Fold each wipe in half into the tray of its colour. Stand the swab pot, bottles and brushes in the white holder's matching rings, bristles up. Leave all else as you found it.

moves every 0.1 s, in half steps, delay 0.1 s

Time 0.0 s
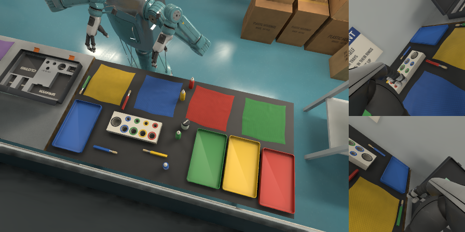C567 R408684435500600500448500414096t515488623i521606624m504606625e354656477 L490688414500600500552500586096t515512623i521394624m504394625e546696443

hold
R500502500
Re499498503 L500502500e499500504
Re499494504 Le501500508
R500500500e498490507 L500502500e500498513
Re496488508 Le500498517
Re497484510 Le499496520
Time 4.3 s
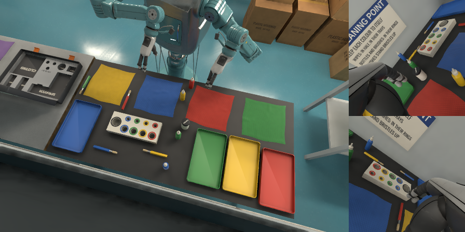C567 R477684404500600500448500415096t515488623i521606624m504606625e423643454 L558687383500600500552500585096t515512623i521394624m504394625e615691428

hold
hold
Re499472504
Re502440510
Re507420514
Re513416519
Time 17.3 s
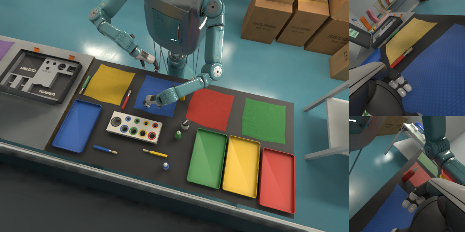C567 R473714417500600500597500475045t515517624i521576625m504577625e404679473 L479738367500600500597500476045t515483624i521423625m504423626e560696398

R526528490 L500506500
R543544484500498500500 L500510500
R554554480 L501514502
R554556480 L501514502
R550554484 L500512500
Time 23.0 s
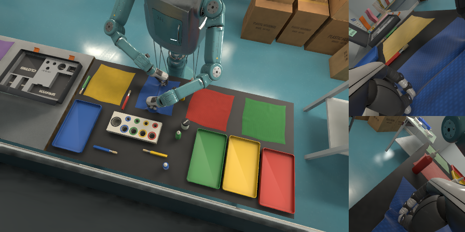C567 R491744410500600499597500476000t516543621i520554624m504547624e421693468 L479743367500600500597500475000t518446617i524442623m505462618e559698399

Rt504530483i499477488m501487493 Lm500504499
Rt504531483i498477488m502487493 Lt502480487i496521490
Ri498477488m502486493 Lt502480488
hold
Rt504532482i498476487m502486492
Ri498475487 Lt503480487i498523490
Rt504533481
Lt504479487
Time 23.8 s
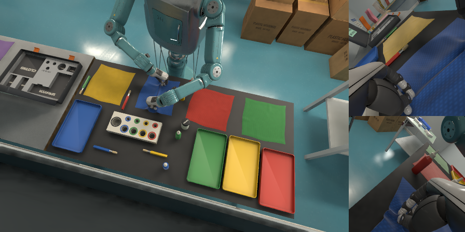C567 R491743410500600499597500476000t516542622i521553625m504546625e421693468 L479743368500600500597500475000t516446618i521441624m505464620e559698399

Li500524489
Lt505478486
hold
Li500524488
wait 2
R499500503 L499500496
R499494503 L499496498
R499486503i498475486 L499488498
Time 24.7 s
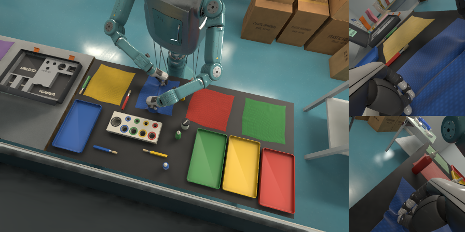C567 R491743410500600500597500476000t516542622i521553625m504546625e421692468 L479743367500600500597500475000t516446618i521442625m505464619e559698399

R501480502 L499480498
R501478502 L501476497
R500478500 L501476497
R500480500 L501480496
R503486501 L499484496
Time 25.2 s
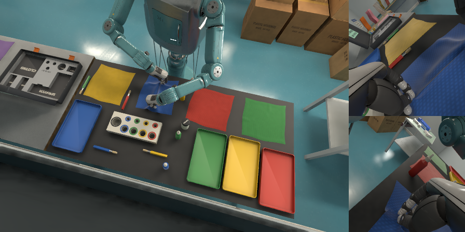C567 R490738410500600500597500476000t516542622i521553625m504546625e420691467 L479738368500600500597500475000t516446618i521442625m505464619e560697398

R503492501
L501496497
hold
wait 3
R500494500 L501492497
R500488500 L502486499
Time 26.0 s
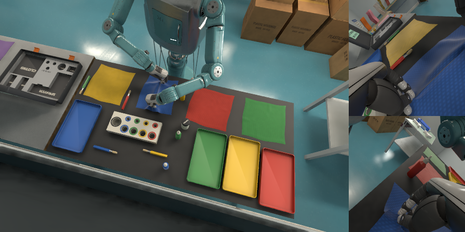C567 R491736410500600500597500476000t516542622i521553625m504546625e420690467 L479737368500600500597500475000t516446618i521442625m505464619e560696398

R500480500 L502478499
R500474500 L502472499
R500466500500502500500 L501464497
R500460500 L500458500
R500456500 L500456500500498500500
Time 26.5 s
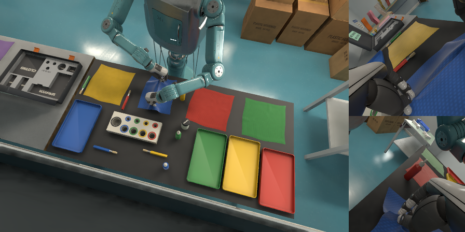C567 R490730410500600500597500475000t516542622i521553625m504545625e419687466 L479730368500600500597500475000t516446618i521442625m505464619e561694396

R500456500 L500456500
R500458500500502500500 L499456498
R500458500 L499458498
R500456500 L500458500500498500500
R500458500502502499500 L500456500
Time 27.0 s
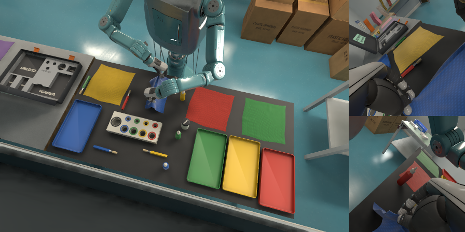C567 R490719410500600499597500474000t516542622i521553625m504545625e417683464 L479719368500600500597500476000t516446618i521442625m505464619e560691394

R500458500 L502458499
R500458500 L499456498
R501458502500502500500 L500458500500498500500
R500458500e495472491 L500458500
R500462500 L502464499
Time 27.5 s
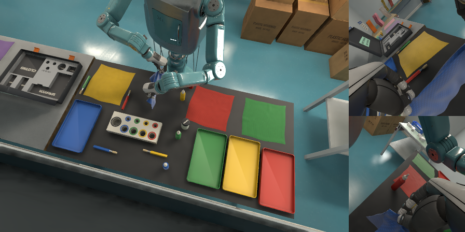C567 R490707410500600500596500473000t516542622i521553625m504545625e417676461 L479707368500600500598500478000t516446618i521442625m505464619e559686391

R500470500 L499468498
R500478500 L500478500
R500484500 L500484500500498500500
hold
L499498498
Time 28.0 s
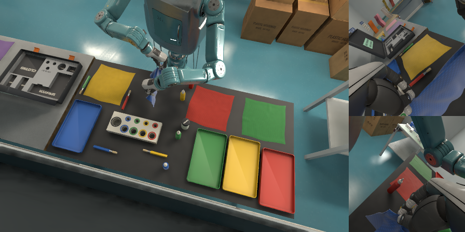C567 R490701410500600500596500473000t516542622i521553625m504545625e416673460 L480701368500600500598500479000t516446618i521442625m505464619e559683390

hold
hold
L500500500
hold
hold
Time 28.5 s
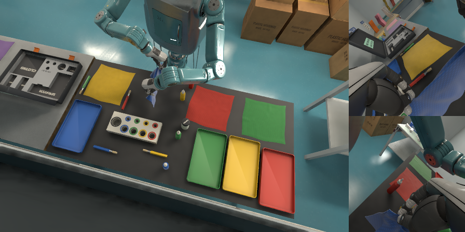C567 R490700410500600500596500472000t516542622i521553625m504545625e416673460 L479700368500600500598500479000t516446618i521442625m505464619e558683390

hold
hold
hold
hold
hold
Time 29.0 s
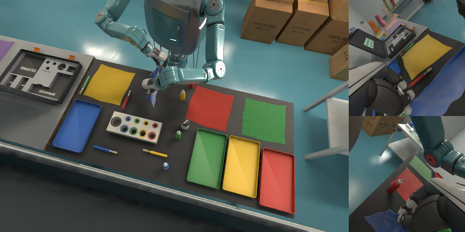C567 R490700410500600500596500472000t516542622i521553625m504545625e416673460 L479700368500600500598500479000t516446618i521442625m505464619e559683390

hold
hold
hold
hold
hold
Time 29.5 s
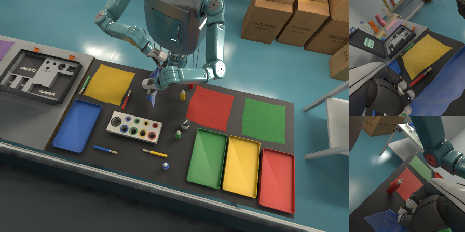C567 R490700410500600500596500472000t516542622i521553625m504545625e416673460 L480700368500600500598500479000t516446618i521442625m505464619e559683390

hold
hold
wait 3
B501499499
B507497496
B518492489
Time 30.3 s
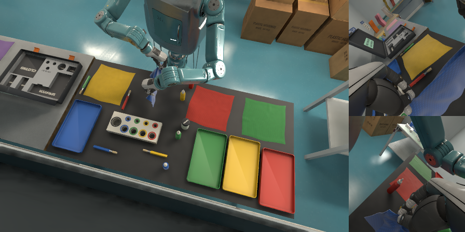C567 R490700410500600500596500472000t516542622i521553625m504545625e416673460 L479700368500600500598500479000t516446618i521442625m505464619e558683390

R497500499 B529487482
B539482476
B546478472
R498500501 B551475469
B555474466
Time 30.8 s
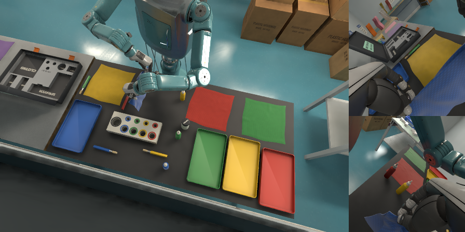C567 R464700401500600500593500464000t516542622i521553625m504545625e391672457 L449700360500600500596500471000t516446618i521442625m505464619e525683373

B557473464
B556473465
B553475467
B548477470
B541481475
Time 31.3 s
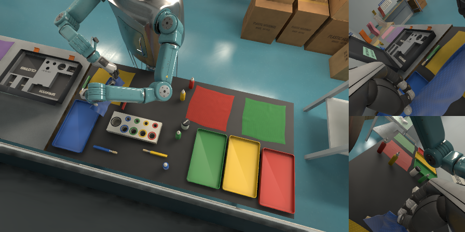C567 R421700391500600500588500452000t516543622i521553625m504545625e357673456 L401700352500600500591500458000t516446618i521442625m505464619e479683356

B532485480
B522490486
B512494492
hold
hold
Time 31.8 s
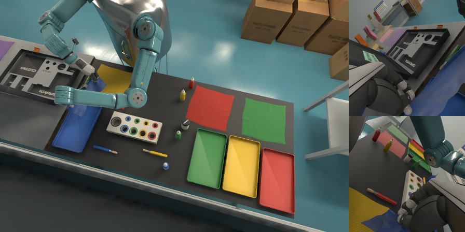C567 R402700388500600500585500447000t516543622i521553625m504545625e345673457 L380700351500600500588500453000t516446618i521442625m505464619e462683351

hold
hold
hold
hold
hold
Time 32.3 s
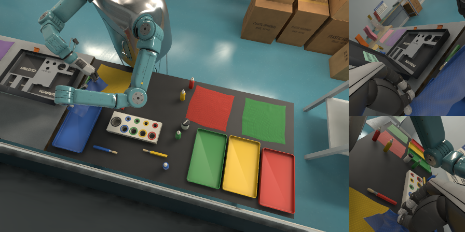C567 R402700389500600500585500447000t516543622i521553625m504545625e345673457 L381700351500600500588500453000t516446618i521442625m505464619e463683351

R500500500 L500500500
hold
hold
hold
hold
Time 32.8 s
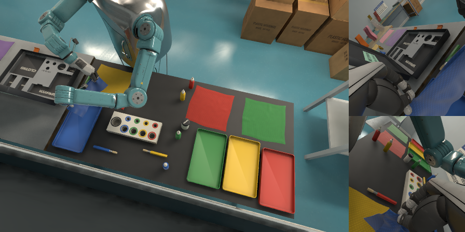C567 R402700389500600500585500447000t516543622i521553625m504545625e345672457 L380700351500600500588500453000t516446618i521442625m505464619e463683351

hold
hold
hold
hold
hold
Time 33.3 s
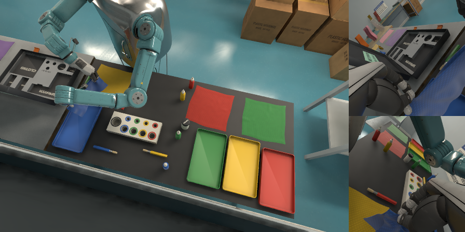C567 R402700389500600500585500447000t516543622i521553625m504545625e345673457 L380700351500600500588500453000t516446618i521442625m505464619e463683351

hold
hold
hold
hold
hold
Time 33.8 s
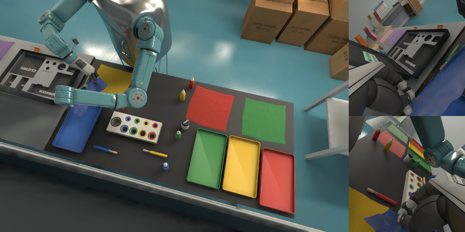C567 R402700389500600500585500447000t516543622i521553625m504545625e345673457 L380700351500600500588500453000t516446618i521442625m505464619e463683351

hold
hold
hold
hold
R495500498 L496500495499498503500
R487500494499502503500 L490500491499496503500
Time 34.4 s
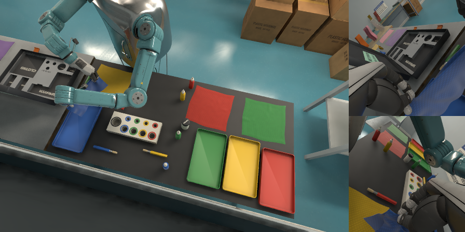C567 R402700389500600500585500447000t516543622i521553625m504545625e345673457 L380700351500600500588500453000t516446618i521442625m505464619e463683351

R477502489499502504500 L486502486498494505500
R471502485500502506500 L480502482496490508500
R465502481498502507500 L477502477495488510500
R458502477497504510500 L471502474496486512500
R453502477497504510500 L471502472494486513500
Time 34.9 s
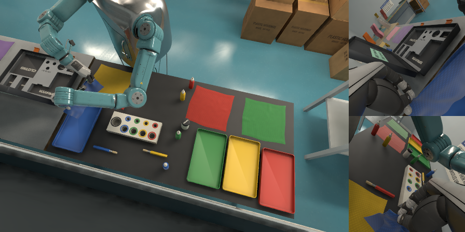C567 R396701385496600499584503446000t516543622i521553625m504545625e345671457 L376701347494600497591504459000t516446618i521442625m505464619e462684351

R455502476499504509500 L470504470494486513500
R455502476499504509500 L470502470494486513500
R454502474497504510500 L470502470494486513500
R455504476497504510500 L470502470493484511500
R455502476497504510500 L469504473493484511500
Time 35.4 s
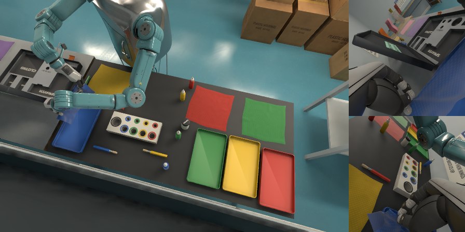C567 R384701379488599498582509443000t516543622i521553625m504545625e345668456 L368701339484598491595513471000t516446618i521442625m505464619e460685353

R455502476498504511500 L469504473494486513500
R455502476498504511500 L471504472494486513500
R455504476499506509500 L470502470494486513500
R455504476499506509500 L468504471494486513500
R455504476497504510500 L467506469494486513500
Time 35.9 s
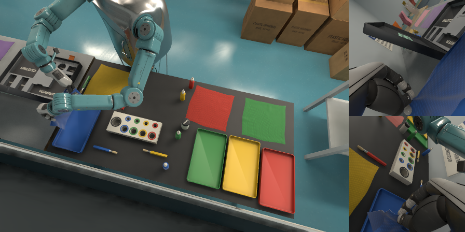C567 R371702372480598497579515440000t516543622i521553625m504545625e346665453 L360702332475596484596522483000t516446618i521442625m505464619e457686354

R455508476497502510500 L467508469493486511500
R456514478498502507500 L466514472495488508500
R458520479499502504500 L464520473496492508500
R463522481 L468522476498496505500
R474520486499502503500 L474520482
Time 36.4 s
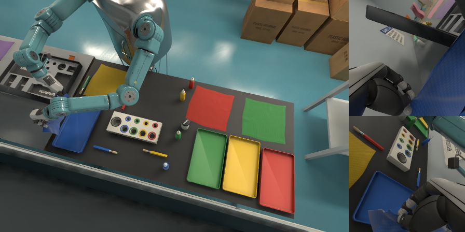C567 R358705365474596496576519438000t516543622i521553625m504546625e351663449 L349706324469592477595530492000t516446618i521442624m505464619e450686358

R480518492e504494492 L480518486498498501500
R485514495e502490495 L486514490
L493506492
hold
R501502502
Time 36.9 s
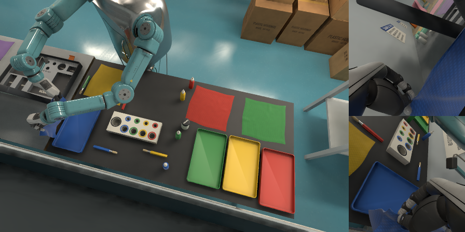C567 R354709363473596496576519438000t516543622i521553625m504546625e352662448 L345709322469592477595531493000t516446618i521442624m505464619e447685359

hold
hold
hold
Lm500499498
hold
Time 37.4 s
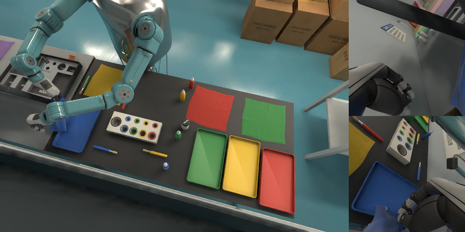C567 R354709363473596496576519437000t517544622i521554625m504544624e351662448 L346709321469592476595531493000t515445618i521442624m505463620e447685359

hold
Lt504484490i498520491m500499501
Lt503491494i499515494m499496502
Lt502498498i500510497m499493503
Lt501505501i502505499m498491504
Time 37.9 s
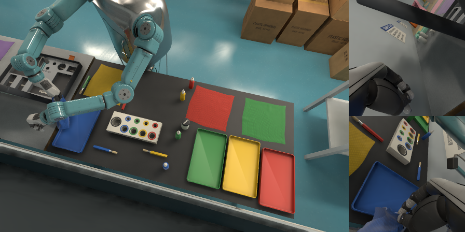C567 R354709363473596496576519437000t517544622i521554625m504544624e351662448 L346709321469592476595531493000t515445618i520441625m505462618e447685359

Lt500513503i500500501m498490505
Lt499515504i500497502m498490505
Li500497501m499493503
Lt498512504i500502501m500495502
Lt499506502i500507500m501498501
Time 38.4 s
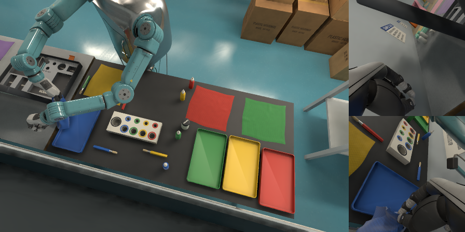C567 R354709363473596496576519437000t517544622i521554625m504544624e351662448 L346709321469592476595531493000t515458621i522439627m503450624e447685359

Li500509500
Lt500500501m500500501
Lt500500501i499504499
Lm500501500
Lt501502501i500493500m500493500
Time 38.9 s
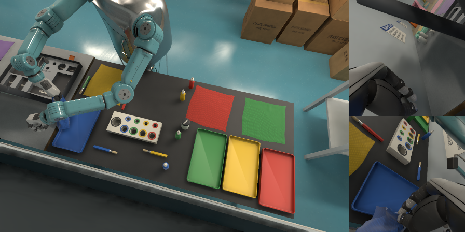C567 R354709363473596496576519437000t517544622i521554625m504544624e351662448 L346709321469592476595531493000t514464623i522449626m503448625e447685359

R502494499 L507498502500502500500t501507501i500488500m500488500
R503488501 L516494503502504499500t501512501i500487499m501484500
R507480502501500497500e496480499 L529492502504506499500t500516500i500481499m501483500
R508474504e493474498 L537490501504508501500t500517500i500480500m500482500
R510466503501500497500 L544488503504510501500t500516500i500481500m500483500
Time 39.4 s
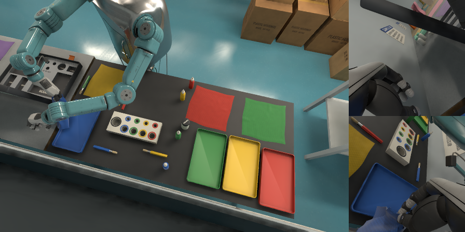C567 R355707363473596496576519438000t517544622i521554625m504544624e351660448 L349708322468592478595530491026t515475625i521434625m504432625e449686358

R512460504501500497500 L551484505506512498500m500489500
R513458506502500495500 L555482505506514498500
R513458506 L558484507506514500500
R514460503501498497500 L558484507506514500500
R517460505502498495500 L556486507506514498500
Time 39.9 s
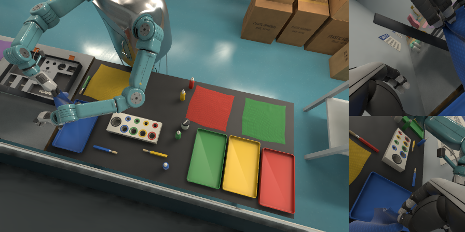C567 R358697365476597498576517438000t517544622i521554625m504544624e350655448 L362704323466593485593531482060t515490625i521416625m504416625e461688354

R521462505502498493500 L555490510506516498500
R524468506502498493500 L556494514504516499500
R529472509502498493500 L556496518504516499500
R533474509502496493500 L556500520504514499500
R535476508501496491500 L554500519502514499500
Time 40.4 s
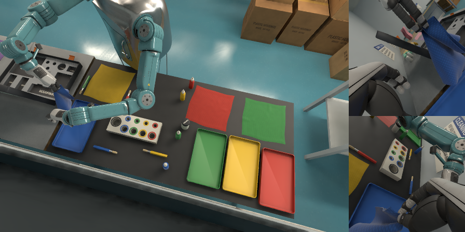C567 R364687366481598499578514439000t517544622i521554625m504544624e350651448 L377701327466594494590531470060t515490625i521416625m504416625e472689352

R537480508501496491500 L554500519502516499500
R535480508501496491500 L554500519504516499500
R535480508503496490500 L554500521504516499500
R537480508502496489500e501492502 L554500521502516499500
R538480510500496489500e496484501 L556500518502516499500
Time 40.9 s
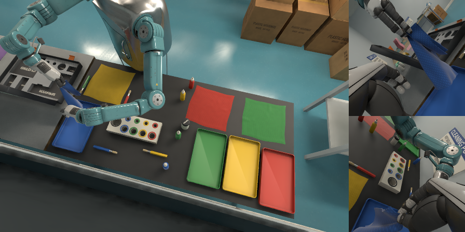C567 R375681369490599499582508443000t517543622i521554625m504544624e350650448 L393701333466594500585531458060t515490625i521416625m504416625e486690352

R536480510501496491500e497484503 L556500518504514499500
R535482508501496491500e500488500 L554502519504514499500
R530484506501496491500 L547502517502514499500
R525486506502496493500 L539500513502512499500
R519488506501498496500 L528500511502508499500
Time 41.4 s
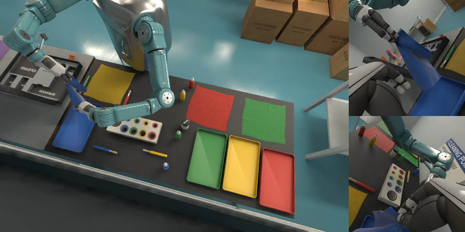C567 R384676371498600500584502446000t517543622i521554625m504544624e350647448 L406701338466594506579532448060t515490625i521416625m504416625e496690354

R514492503501498496500 L520500508502506499500
R507496502e499492503 L510500505
hold
L500500500
hold
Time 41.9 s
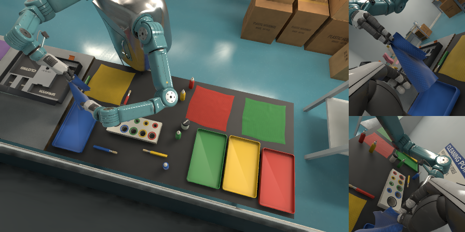C567 R387675372500600500585500447000t517543622i521554625m504544624e350646448 L410701340467594508577532445060t515490625i521416625m504416625e498689354

hold
L500500500
hold
hold
hold
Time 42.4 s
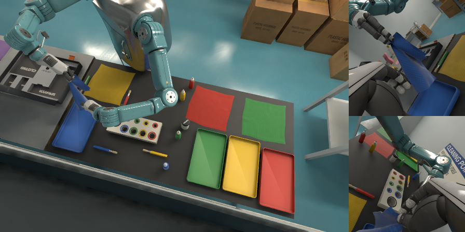C567 R387675372500600500585500447000t517543622i521554625m504544624e350646448 L410701340467594509577532445060t515490625i521416625m504416625e498689354

hold
hold
hold
hold
hold
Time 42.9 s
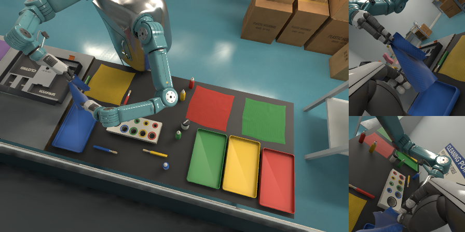C567 R387675372500600500585500447000t517543622i521554625m504544624e350646448 L410701340467594509577532445060t515490625i521416625m504416625e498689354

hold
hold
hold
hold
hold
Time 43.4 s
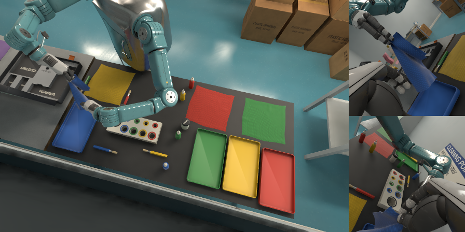C567 R387675372500600500585500447000t517543622i521554625m504544624e350646448 L410701340467594508577532445060t515490625i521416625m504416625e498689354

hold
hold
hold
hold
hold
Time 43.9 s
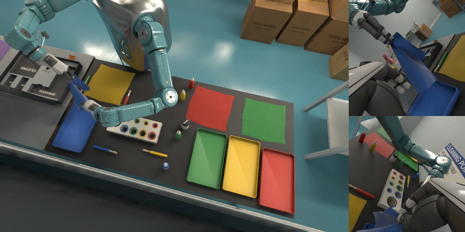C567 R387675372500600500585500447000t517543622i521554625m504544624e350646448 L410701340467594508577532445060t515490625i521416625m504416625e498689354

hold
hold
hold
hold
hold
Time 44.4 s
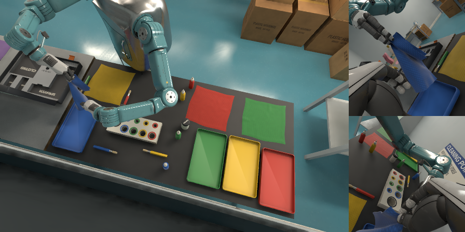C567 R387675372500600500585500447000t517543622i521554625m504544624e350646448 L410701340467594509577532445060t515490625i521416625m504416625e498689354

hold
hold
hold
hold
hold
hold
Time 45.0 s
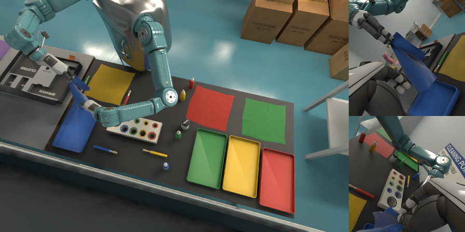C567 R387675372500600500585500447000t517543622i521554625m504544624e350646448 L410701340467594509577532445060t515490625i521416625m504416625e498689354

hold
hold
hold
hold
hold
L495500498504500494500t500505500i500496500m500496500
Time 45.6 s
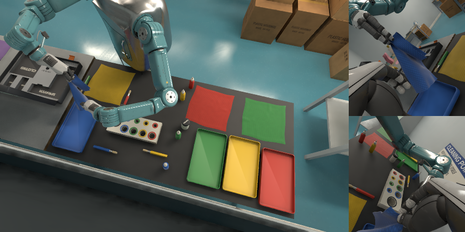C567 R387675372500600500585500447000t517543622i521554625m504544624e350646448 L410701340467594509577532445060t515490625i521416625m504416625e498689354

L490498497509498488500t500510500i500490500m500490500
L485498495513496483500
L480498492518494479500
L476498492519494476500
L476498492519494476500
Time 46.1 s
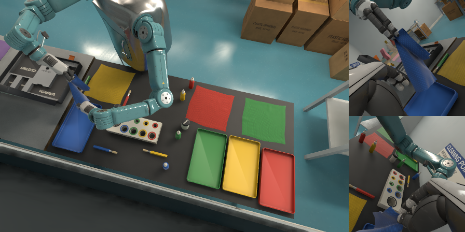C567 R387675372500600500585500447000t517543622i521554625m504544624e350646448 L407701339478596517582528450079t515500625i521406625m504406625e491687351

L478498491519494476500
L478498491519494476500
L478500491519494476500
L478500491519494476500
L478500491519494476500
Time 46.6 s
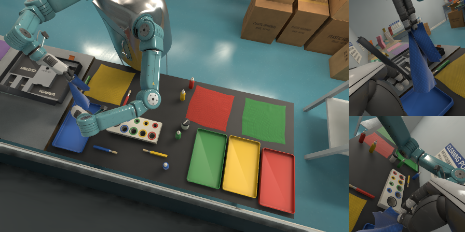C567 R387675372500600500585500447000t517543622i521554625m504544624e350646448 L402701337497594534589517459080t515501625i521406625m504406625e477683348

L478500491519494476500
L478500491519494476500
L476500494519494476500
L470502505520492480500
L463506516520490484500
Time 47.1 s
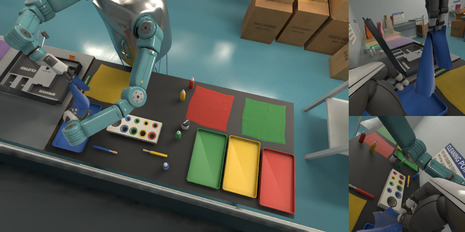C567 R387675372500600500585500447000t517543622i521554625m504544624e350646448 L397700336515585551594504465080t515501625i521406625m504406625e461675348

L457510522519490489500
L455510527521490492500
L454512532519488495500
L459516534518488496500
L476526539511492496500
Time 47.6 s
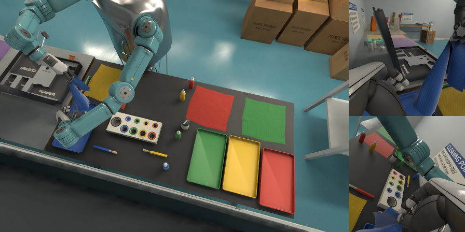C567 R387675372500600500585500447000t517543622i521554625m504544624e350646448 L386702343517572567597500475080t515501625i521406625m504406625e449673352

L489532540508496497500
L501532538
L505528532e536538504
L508524527
L506520521
